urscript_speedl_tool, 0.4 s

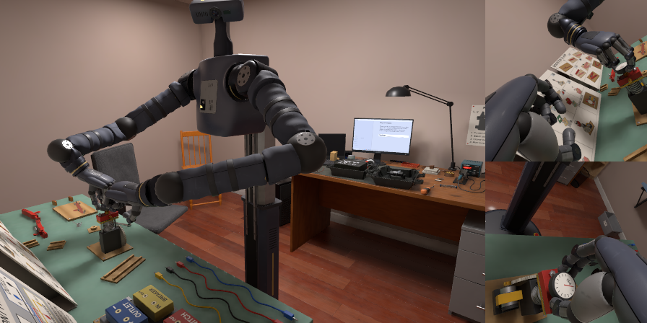R -460 366 937, 0 100 0, 99 0 16, 33, tips 15 22 124, 24 70 125, 6 70 125, -10 40 63, -21 40 57. L -332 311 734, -51 82 25, 74 57 -36, 11, tips 18 -28 106, 18 -66 108, 7 -43 75, -10 -40 66, -21 -39 60. Base. Camera 1383, 0 23 97, 100 2 0

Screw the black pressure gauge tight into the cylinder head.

speedl(in_tool([-0.003, 0.003, 0.001, 0.00, 0.01, 1.18]), a=5) # right
rq_move(208) # right
set_thumb([0.000, 0.000, 0.000]) # right
set_index([0.000, 0.000, 0.000]) # right
set_middle([0.000, -0.002, -0.001]) # right
set_ring([0.000, 0.000, -0.010]) # right
set_little([0.000, 0.003, -0.006]) # right
speedl(in_tool([0.000, 0.000, 0.000, 0.00, 0.00, 0.00]), a=5) # left
rq_move(226) # left
set_thumb([0.000, 0.000, 0.000]) # left
set_index([0.000, 0.000, 0.000]) # left
set_middle([0.000, 0.000, 0.000]) # left
set_ring([0.000, 0.000, 0.000]) # left
set_little([0.000, 0.000, 0.000]) # left
set_base([0.000, 0.000, 0.000])
